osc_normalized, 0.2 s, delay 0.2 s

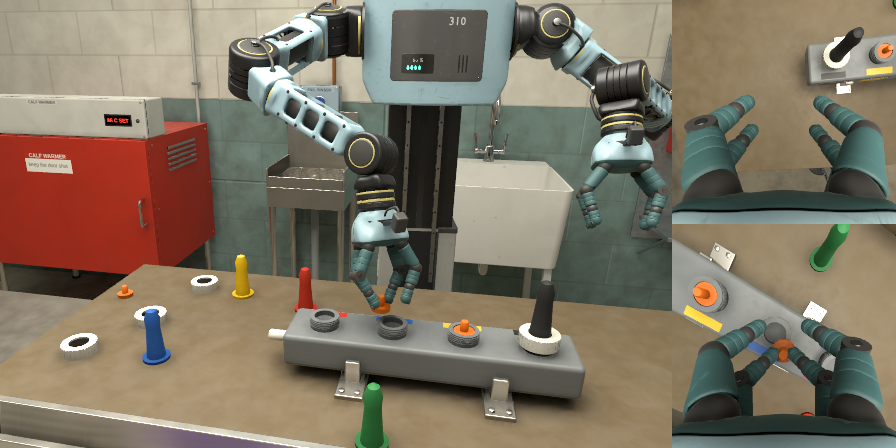R 553 -106 139, 31 12 -94, 39 -92 1, 35, tips 19 -26 131, 19 26 131, -19 11 133, -19 -13 133. L 481 260 251, 42 -4 -90, -22 -97 -6, 60, tips 19 38 131, 19 -38 131, -19 -38 131, -19 38 131. Base. Camera 1263 -132 493, -95 -7 -32, -7 100 0

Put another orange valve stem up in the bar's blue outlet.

[0.000, 0.000, 0.000, 0.000, 0.000, 0.000, 0.36, 0.000, 0.000, 0.000, 0.000, 0.000, 0.000, 0.000, 0.000, 0.000, 0.000, 0.000, 0.000, 0.000, 0.000, 0.000, 0.000, 0.000, 0.000, -0.07, 0.000, 0.000, 0.000, 0.000, 0.000, 0.000, 0.000, 0.000, 0.000, 0.000, 0.000, 0.000, 0.000, 0.000, 0.000]
